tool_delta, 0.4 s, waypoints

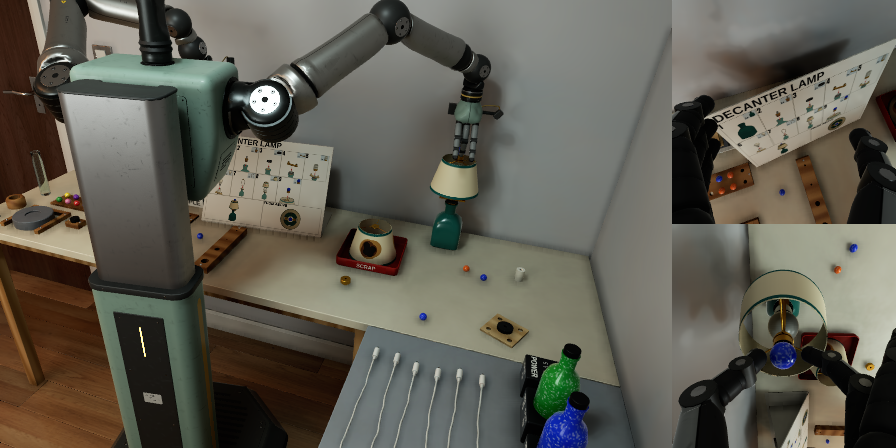R 399 495 1401, -1 100 0, -18 0 -98, 32, tips 0 -26 145, 23 98 133, 0 24 146, -23 101 130. L -299 442 1523, 37 82 44, 77 0 -64, 126, tips 0 73 145, 23 -71 147, 0 -71 146, -23 -71 147. Base. Camera 826, 2 48 88, 100 -5 0

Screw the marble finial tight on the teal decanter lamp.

R499500500500500396491t500505500i500503497m500497500r500501499 L500500500t500500500i500500500m500501500r500499499 B500500500
